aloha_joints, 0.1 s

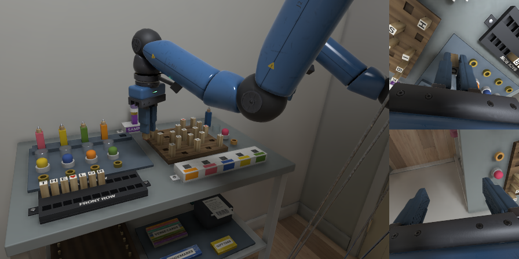R joints -19 5 117 0 -111 19, 455 -86 1028, 17 6 -98, -1 100 6, 94. L joints 25 13 97 0 -109 3, 471 393 973, 1 0 -100, -46 89 -1, 14. Torso joints 808. Base. Camera -182 630 1255, 79 -47 -38, -49 -87 6
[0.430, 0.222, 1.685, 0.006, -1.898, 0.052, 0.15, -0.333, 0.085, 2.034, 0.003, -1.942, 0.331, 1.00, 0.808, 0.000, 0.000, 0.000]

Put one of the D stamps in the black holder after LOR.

[0.578, 0.214, 1.692, 0.000, -1.902, 0.365, 0.00, -0.333, 0.085, 2.034, 0.002, -1.942, 0.331, 1.00, 0.808, 0.000, 0.000, 0.000]
